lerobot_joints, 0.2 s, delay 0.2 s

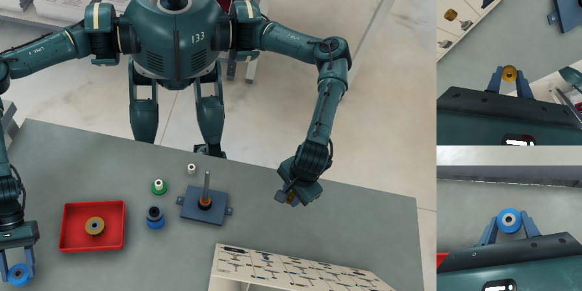R joints 106 56 -124 74 -92 25 21, 679 -414 48, 76 6 -64, 8 -100 1, 48. L joints 119 34 -124 69 118 -85 143, 562 273 115, -1 0 -100, -89 -45 1, 29. Torso joints 245. Base. Camera 964 -27 1037, -53 12 -84, 11 99 7
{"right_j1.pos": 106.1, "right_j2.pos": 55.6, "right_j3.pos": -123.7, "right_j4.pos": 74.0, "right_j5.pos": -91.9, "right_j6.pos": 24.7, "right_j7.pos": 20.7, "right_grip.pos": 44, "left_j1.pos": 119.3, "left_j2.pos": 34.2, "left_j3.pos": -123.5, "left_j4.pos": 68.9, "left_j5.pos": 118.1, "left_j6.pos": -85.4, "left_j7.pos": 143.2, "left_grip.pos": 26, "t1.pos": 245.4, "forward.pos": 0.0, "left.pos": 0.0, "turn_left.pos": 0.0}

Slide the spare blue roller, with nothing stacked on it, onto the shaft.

{"right_j1.pos": 111.4, "right_j2.pos": 57.5, "right_j3.pos": -119.9, "right_j4.pos": 92.6, "right_j5.pos": -114.4, "right_j6.pos": 36.7, "right_j7.pos": 47.3, "right_grip.pos": 35, "left_j1.pos": 119.2, "left_j2.pos": 34.2, "left_j3.pos": -123.5, "left_j4.pos": 69.0, "left_j5.pos": 118.1, "left_j6.pos": -85.4, "left_j7.pos": 143.2, "left_grip.pos": 18, "t1.pos": 246.2, "forward.pos": -0.2, "left.pos": 0.0, "turn_left.pos": 0.0}
